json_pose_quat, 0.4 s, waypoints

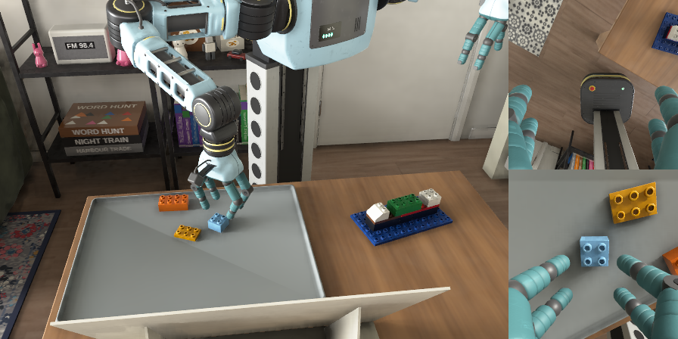R 301 -476 54, 0 0 -100, -90 -43 0, 43, tips 19 -30 131, 19 30 131, -19 29 131, -19 -30 131. L 454 114 287, 0 0 -100, 0 -100 0, 112, tips 19 66 131, 19 -66 131, -19 -66 131, -19 66 131. Base. Camera 938 -831 655, -67 46 -58, 57 82 -1
{"right": {"position": [0.301, -0.476, 0.054], "rotation": [0.000, 0.845, -0.535, 0.001], "gripper": 0.043, "thumb": [0.019, -0.030, 0.131], "index": [0.019, 0.030, 0.131], "middle": [-0.019, 0.029, 0.131], "ring": [-0.019, -0.030, 0.131]}, "left": {"position": [0.454, 0.114, 0.287], "rotation": [0.001, -1.000, 0.000, 0.001], "gripper": 0.112, "thumb": [0.019, 0.066, 0.131], "index": [0.019, -0.066, 0.131], "middle": [-0.019, -0.066, 0.131], "ring": [-0.019, 0.066, 0.131]}, "base": [0.000, 0.000, 0.000]}

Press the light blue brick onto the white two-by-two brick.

{"right": {"position": [0.299, -0.476, 0.036], "rotation": [0.000, 0.847, -0.531, 0.000], "thumb": [0.019, -0.029, 0.132], "middle": [-0.019, 0.029, 0.130]}}
